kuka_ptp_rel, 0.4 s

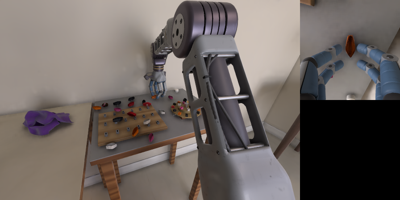R joints 9 35 73 0 72 -25, 950 -105 25, 1 -1 -100, 96 27 1, 26, tips 18 -21 146, 18 21 146, -18 22 146, -18 -21 146. Torso joints 125. Base. Head -19 28. Camera 327 160 344, 83 -29 -47, -33 -94 0

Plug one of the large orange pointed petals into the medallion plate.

PTP_REL {A1 0.00, A2 -0.02, A3 0.21, A4 0.00, A5 -0.19, A6 0.00}
GRIP(21.4)
SET_thumb({thumb_x 0.0, thumb_y 5.0, thumb_z 0.0})
SET_index({index_x 0.0, index_y -4.4, index_z -0.1})
SET_middle({middle_x 0.0, middle_y -5.5, middle_z -0.2})
SET_ring({ring_x 0.0, ring_y 4.4, ring_z -0.1})
